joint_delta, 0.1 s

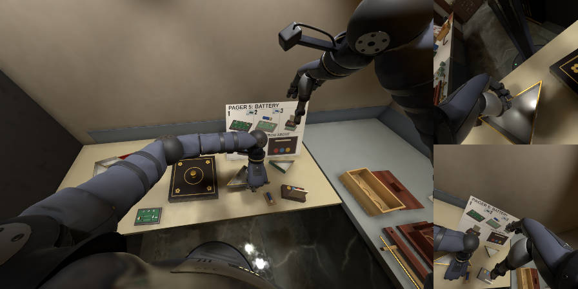R joints 88 35 -53 117 65 -113 66, 493 -128 447, 0 0 -100, 100 0 0, 96, tips 15 -12 123, 21 106 124, 4 106 125, -13 107 122, -28 104 102. L joints 64 2 -85 70 91 -88 -97, 429 -69 78, 16 4 -99, 94 29 16, 0, tips 14 -40 124, 23 -53 125, 6 -53 124, -9 -40 59, -21 -40 54. Torso joints 771. Base. Camera 127 14 678, 63 13 -76, 19 -98 0

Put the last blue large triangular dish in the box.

R500500500500500500500500t500500500 L496593512644507489557500t503481492i498510496m500507496r500499499l500499499 B500500500
